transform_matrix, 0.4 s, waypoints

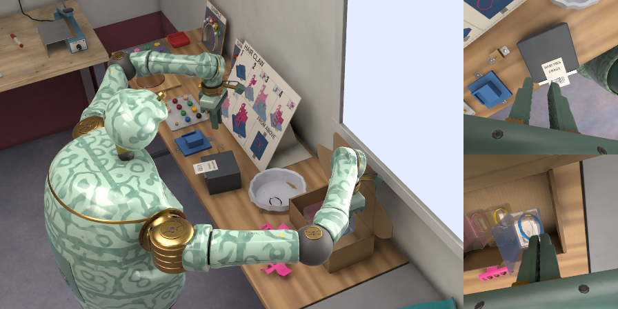R 577 -240 159, 0 1 -100, -12 -99 -1, 2. L 471 274 231, 0 0 -100, -79 -61 0, 20. Base. Camera -261 -1221 1479, 35 68 -64, 85 -51 -8
right matrix: 0.993 -0.117 0.001 0.577 -0.117 -0.993 0.007 -0.240 0.000 -0.007 -1.000 0.159; gripper: 0.002
left matrix: 0.610 -0.792 0.001 0.471 -0.792 -0.610 0.001 0.274 0.000 -0.001 -1.000 0.231; gripper: 0.020
base: 0.000 0.000 0.000

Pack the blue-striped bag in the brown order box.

right matrix: 0.993 -0.117 -0.003 0.580 -0.117 -0.993 0.006 -0.238 -0.004 -0.006 -1.000 0.091; gripper: 0.004
left matrix: 0.610 -0.792 0.001 0.472 -0.792 -0.610 0.001 0.274 0.000 -0.001 -1.000 0.231
